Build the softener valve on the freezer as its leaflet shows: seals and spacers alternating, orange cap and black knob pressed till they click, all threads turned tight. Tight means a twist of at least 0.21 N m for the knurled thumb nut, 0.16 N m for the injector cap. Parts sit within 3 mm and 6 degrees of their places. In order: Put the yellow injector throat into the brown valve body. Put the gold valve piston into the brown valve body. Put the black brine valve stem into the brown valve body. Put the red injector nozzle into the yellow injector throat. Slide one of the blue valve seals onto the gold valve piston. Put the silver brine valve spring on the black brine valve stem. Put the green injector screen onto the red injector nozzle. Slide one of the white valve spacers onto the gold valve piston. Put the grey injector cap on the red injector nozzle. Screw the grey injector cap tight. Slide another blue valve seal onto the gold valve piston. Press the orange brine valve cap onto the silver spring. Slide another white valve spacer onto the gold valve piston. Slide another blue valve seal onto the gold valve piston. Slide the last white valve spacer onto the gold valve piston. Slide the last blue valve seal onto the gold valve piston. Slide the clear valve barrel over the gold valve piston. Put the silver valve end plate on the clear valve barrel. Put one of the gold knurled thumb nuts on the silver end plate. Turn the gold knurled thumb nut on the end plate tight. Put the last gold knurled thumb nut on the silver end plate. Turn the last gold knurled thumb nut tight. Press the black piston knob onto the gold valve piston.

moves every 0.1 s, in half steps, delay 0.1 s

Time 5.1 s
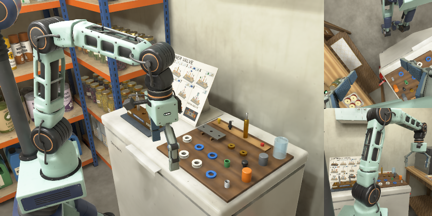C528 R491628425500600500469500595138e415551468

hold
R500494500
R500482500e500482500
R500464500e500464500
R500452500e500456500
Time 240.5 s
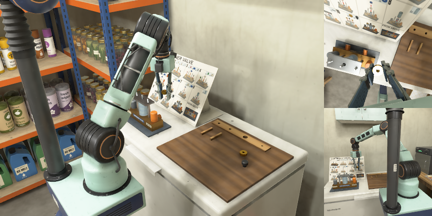C528 R491649570500600500593499464025e486557484

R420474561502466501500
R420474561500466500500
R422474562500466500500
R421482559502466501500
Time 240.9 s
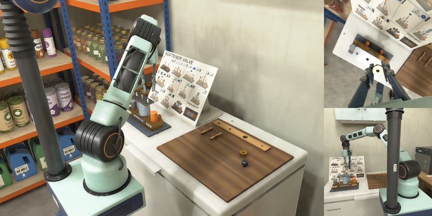C528 R473643583500600499599500489025e480562495

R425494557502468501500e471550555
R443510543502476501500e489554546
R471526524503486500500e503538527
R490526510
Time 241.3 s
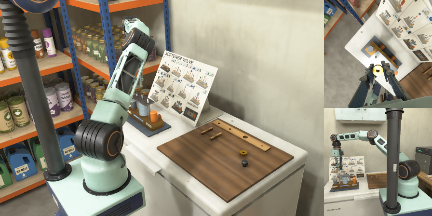C528 R459644594500600500599500510025e473573507

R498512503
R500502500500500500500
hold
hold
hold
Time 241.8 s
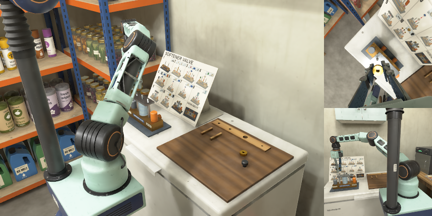C528 R459646595500600500599500512025e474576508

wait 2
R510506493
R518512488
R518520488
R510526493
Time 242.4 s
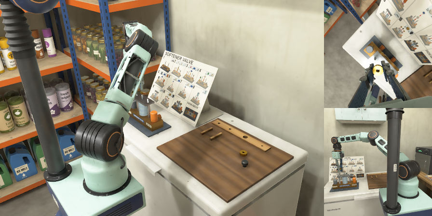C528 R461648593500600500599500512025e476575507

R503530495
R501530498
R501524498
R500516500
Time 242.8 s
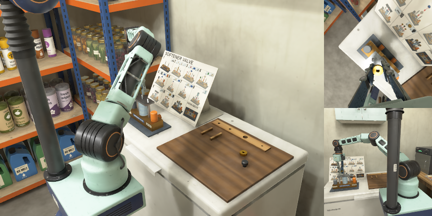C528 R462655592500600500599500512025e478576507

R500508500
hold
hold
hold
R500500500500500500510
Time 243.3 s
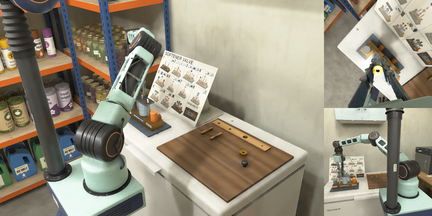C528 R462656592500600500599500512025e479576507

R500500500500500500508
hold
hold
hold
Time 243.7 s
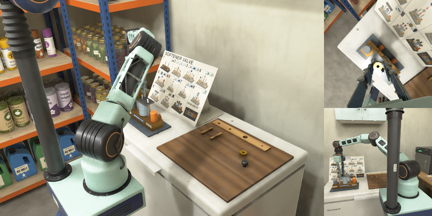C528 R462656592500600500599500512036e479576507

hold
hold
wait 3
R500498500
hold
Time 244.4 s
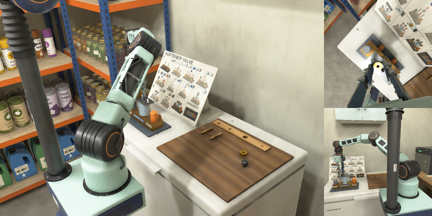C528 R462656592500600500599500512034e479576507

R500498500
hold
hold
R500500500500500500466
hold
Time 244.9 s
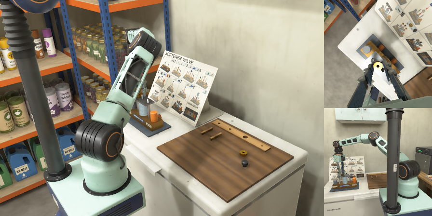C528 R462656592500600500599500512034e479576507

hold
hold
hold
hold
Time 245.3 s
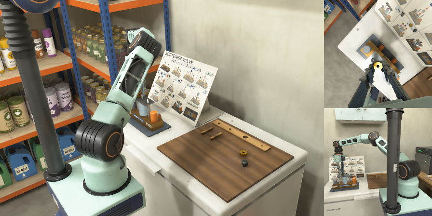C528 R462656592500600500599500512027e479576507

R500492500
R500478500
R497466500
R496460502
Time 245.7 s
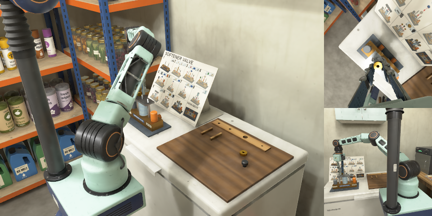C528 R462653592500600500599500512027e478575506

R491464506
R482476512
R482490512
R491498506
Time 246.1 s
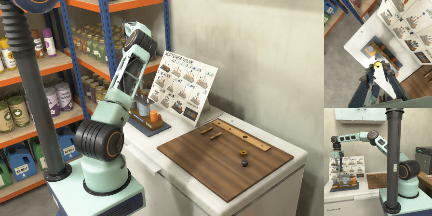C528 R459646594500600500599500512027e475575507

hold
hold
hold
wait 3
R500510510
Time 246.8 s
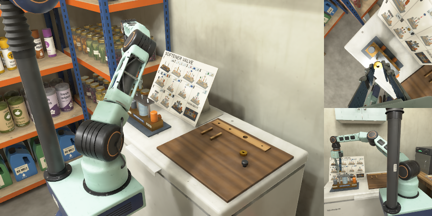C528 R459646594500600500599500512027e474575508

R499520519e496528519
R497526515e502528518
R497524508e501514508
R499518502
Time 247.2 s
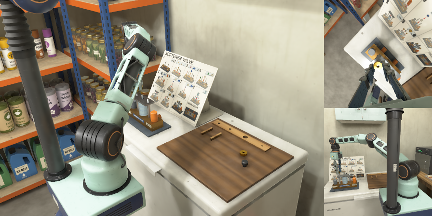C528 R458650597500600500599500512027e474579511

R500516500
R500516500
R500516500
hold
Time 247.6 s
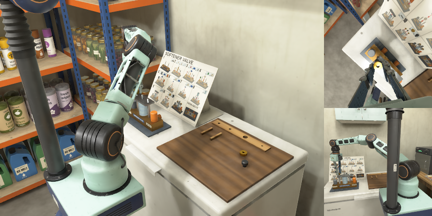C528 R458654597500600500599500512027e474580511

hold
R500504500499546502500
R500504500500592500500
R500504500500608500500
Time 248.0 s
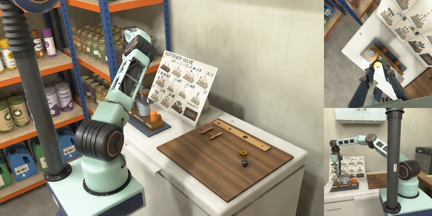C528 R458655597500600500600500498027e474580511

R500504500500608500500
R500504500498606499500
R500504500497608500500
R500504500500610500500
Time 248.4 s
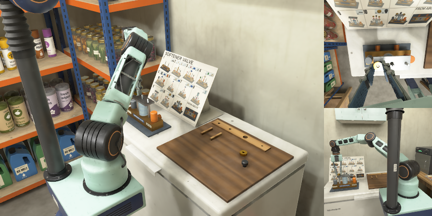C528 R458655597500600500568500427027e471578511

R501504498498608499500
R501504498498608499500e489496502
R501504498498608499500
R501504498497610500500
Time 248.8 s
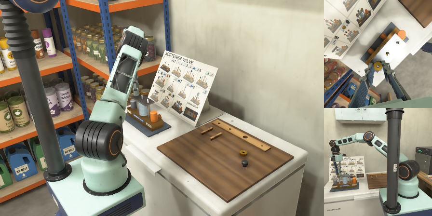C528 R458655597500600501492501400027e468576511

R501504498498608499500
R501504498498608499500
R501504498497608500500
R500504497497608500500
